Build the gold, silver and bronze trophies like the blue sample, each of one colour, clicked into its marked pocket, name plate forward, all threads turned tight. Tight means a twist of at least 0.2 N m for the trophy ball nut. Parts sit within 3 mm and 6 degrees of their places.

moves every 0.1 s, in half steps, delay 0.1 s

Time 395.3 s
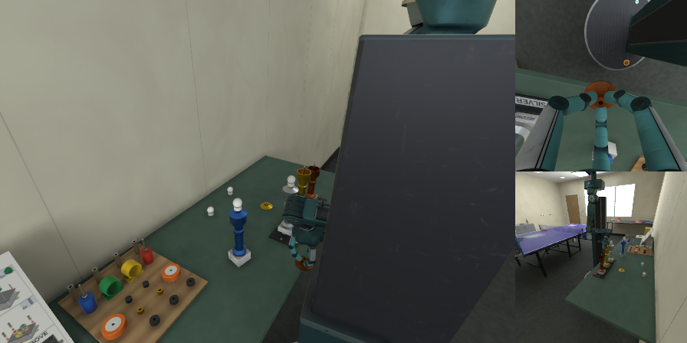C528 R539654388500600500426499433014t500485652i512507652m486508652e588588355

Rt499516492i480496490m521496490 B500500571
Ri479496489m521496489 B500500574
Rt499516492i479496489m521497490 B500500577
Rt499516492i479496490m521497490 B500500581
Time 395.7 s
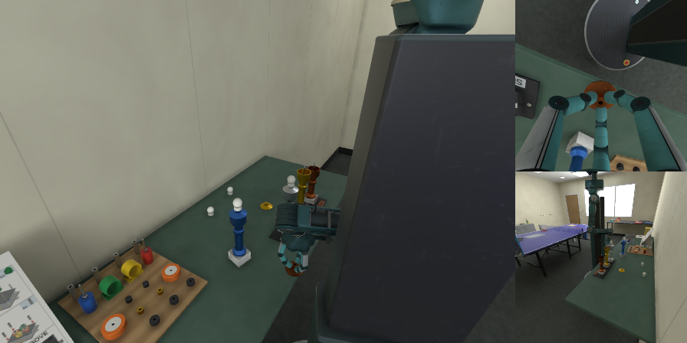C528 R530654382500600500441500419014t500485652i512507652m487508652e585588359

Rt499516492i479496490m521497490 B500500584
Rt499516492i479496490m521497490 B500500586
Rt499516492i479496489m521497490 B500500587
Rt499516492i479496489m521496489 B500500588
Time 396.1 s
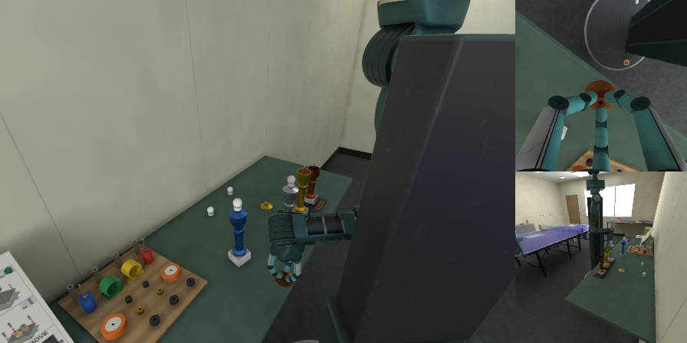C528 R522654372500600500462500408014t500485652i512507652m487508652e580588364

Rt499516492i479496489m521497490 B500500588
Rt499516492i479496489m521497490 B500500588
Rt499516492i479496489m521497490 B500500587
Rt499516492i479496489m521497490 B500500586
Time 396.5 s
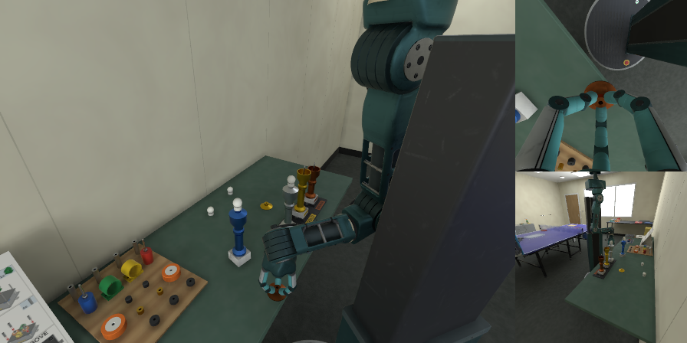C528 R515654361500600500487500401014t500484652i512507652m487508652e574588367

Rt499516492i479496489m521497490 B500500584
Rt499516492i479496489m521497490 B500500582
Rt499516492i479496489m521497490 B500500578
Rt499516492i479496489m521497490 B500500574
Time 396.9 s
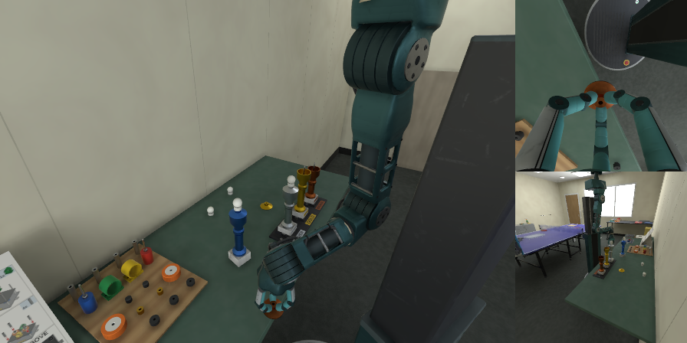C528 R512654348500600500511500401014t500484652i512507652m487508652e568588369

Rt499516492i479496489m521497490 B500500570
Rt499516492i479496489m521497490 B500500565
Rt499516492i479496489m521497490 B500500560
Rt499516492i479496489m521497490 B500500554
